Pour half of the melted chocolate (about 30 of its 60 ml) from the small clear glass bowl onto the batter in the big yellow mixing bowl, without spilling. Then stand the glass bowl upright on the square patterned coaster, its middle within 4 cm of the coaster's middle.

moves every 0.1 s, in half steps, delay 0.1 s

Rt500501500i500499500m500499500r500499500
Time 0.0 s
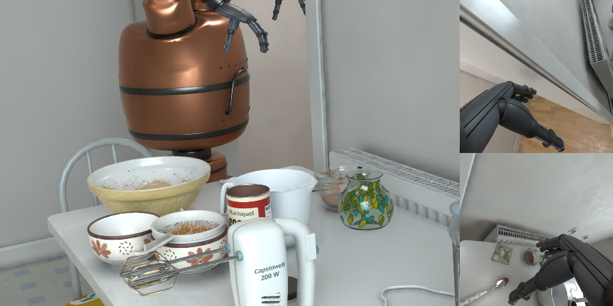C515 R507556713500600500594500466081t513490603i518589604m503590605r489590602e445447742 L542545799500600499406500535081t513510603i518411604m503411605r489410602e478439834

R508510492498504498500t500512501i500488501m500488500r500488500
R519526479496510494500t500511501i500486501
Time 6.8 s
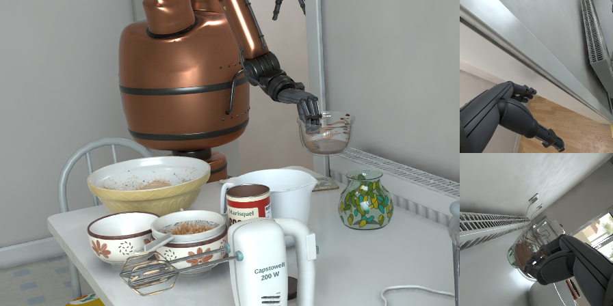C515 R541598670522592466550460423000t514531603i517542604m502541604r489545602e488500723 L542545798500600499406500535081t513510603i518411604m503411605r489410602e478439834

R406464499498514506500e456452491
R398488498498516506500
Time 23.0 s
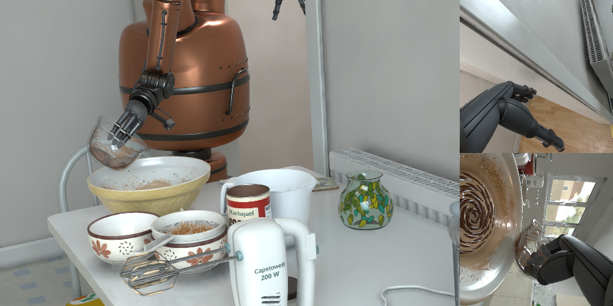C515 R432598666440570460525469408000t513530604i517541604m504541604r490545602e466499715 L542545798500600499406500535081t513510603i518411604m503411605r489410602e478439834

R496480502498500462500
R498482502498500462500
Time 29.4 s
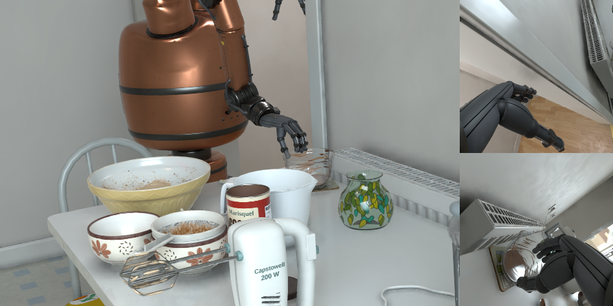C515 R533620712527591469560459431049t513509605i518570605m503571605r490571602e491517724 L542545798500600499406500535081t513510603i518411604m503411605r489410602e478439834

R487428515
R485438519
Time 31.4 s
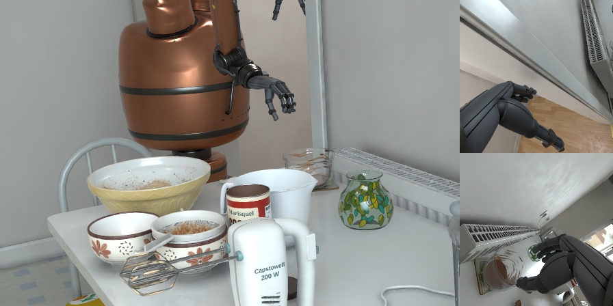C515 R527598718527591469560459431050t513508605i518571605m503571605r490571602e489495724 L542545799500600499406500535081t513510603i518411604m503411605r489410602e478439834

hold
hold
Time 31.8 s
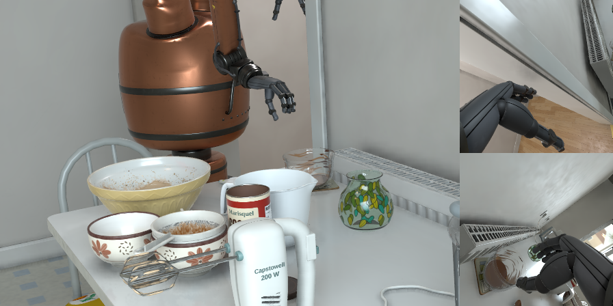C515 R527598718527591469560459431050t513508605i518571605m503571605r490571602e489495724 L542545799500600499406500535081t513510603i518411604m503411605r489410602e478439834

done
